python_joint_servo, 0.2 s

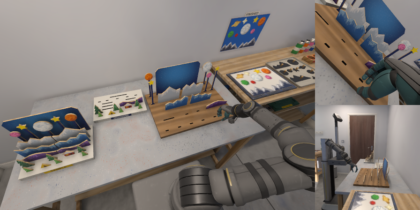R joints 109 63 62 98 -33 30 -46, 363 -364 94, 1 0 -100, 100 1 1, 17, tips 13 24 105, 18 55 106, 4 54 106. Torso joints 590. Base. Head -18 49. Camera 13 134 760, 62 -20 -75, -31 -95 0
arm.servo_j([1.895, 1.101, 1.085, 1.715, -0.584, 0.525, -0.811])
arm.gripper.move(0.017)
arm.move_thumb(0.013, 0.024, 0.105)
arm.move_index(0.018, 0.055, 0.106)
arm.move_middle(0.004, 0.054, 0.106)
torso.move(0.590)
base.move(0.000, 0.000, 0.000)
head.move(-0.314, 0.855)

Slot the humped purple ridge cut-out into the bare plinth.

arm.servo_j([1.886, 1.104, 1.081, 1.706, -0.585, 0.528, -0.809])
arm.gripper.move(0.018)
arm.move_thumb(0.013, 0.025, 0.105)
base.move(0.012, -0.007, 0.000)
